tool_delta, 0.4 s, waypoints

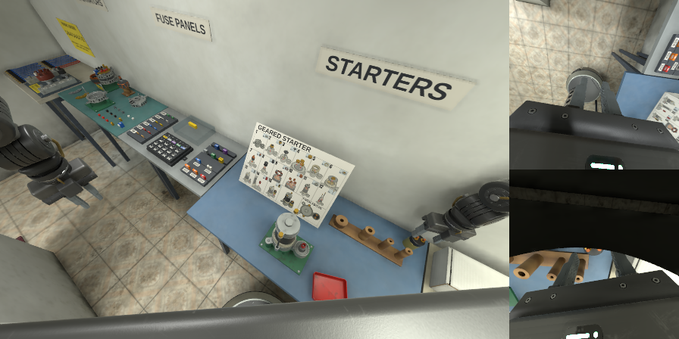R 608 677 238, -1 100 0, 95 1 -30, 58. L -462 475 270, 0 100 0, 65 0 76, 26. Base. Camera 776, 0 78 63, 100 0 0

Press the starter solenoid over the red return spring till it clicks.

R502499542499500501500 L500500500 B500500500
